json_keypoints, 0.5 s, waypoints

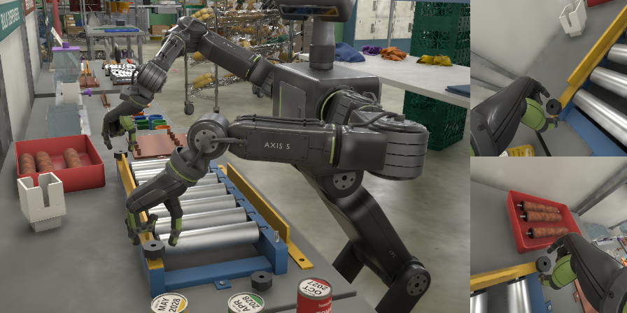R 526 -195 1043, 0 1 -100, 78 -63 0, 32, tips 13 14 124, 16 79 126, 6 44 67, -10 41 59, -21 40 54. L 520 362 1040, -1 0 -100, -94 35 0, 32, tips 15 -15 124, 15 -79 126, 6 -44 74, -10 -40 66, -22 -39 60. Base. Camera 623 1147 1457, -29 -90 -32, -95 31 0
{"right": {"points": [525.9, -195.9, 1163.1, 505.9, -178.6, 1043.2, 546.3, -211.4, 1043.0], "thumb": [13.2, 14.3, 124.0], "index": [16.2, 79.3, 125.5], "middle": [6.4, 43.5, 66.9], "ring": [-9.6, 41.1, 59.2], "little": [-21.3, 39.6, 53.7]}, "left": {"points": [520.6, 362.1, 1159.6, 495.8, 370.9, 1039.7, 544.1, 352.7, 1039.5], "thumb": [14.9, -14.5, 124.3], "index": [14.9, -78.6, 125.6], "middle": [5.9, -43.6, 74.2], "ring": [-10.1, -40.2, 66.1], "little": [-21.7, -38.7, 59.6]}, "base": [0.0, 0.0, 0.000]}

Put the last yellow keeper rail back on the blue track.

{"right": {"points": [465.9, -132.0, 1197.2, 445.7, -125.1, 1076.3, 495.1, -139.0, 1078.2], "thumb": [14.4, 14.1, 124.0], "index": [14.8, 78.8, 125.6], "middle": [6.4, 43.7, 73.5], "ring": [-9.6, 40.6, 63.8], "little": [-21.6, 39.4, 57.8]}, "left": {"points": [462.6, 333.6, 1200.2, 441.5, 338.1, 1079.3, 491.8, 325.5, 1081.2], "thumb": [15.3, -14.3, 124.3], "index": [15.2, -78.6, 125.6], "middle": [5.8, -43.8, 73.7], "ring": [-10.2, -40.2, 65.8], "little": [-21.4, -38.6, 59.6]}, "base": [0.0, -0.1, 0.000]}
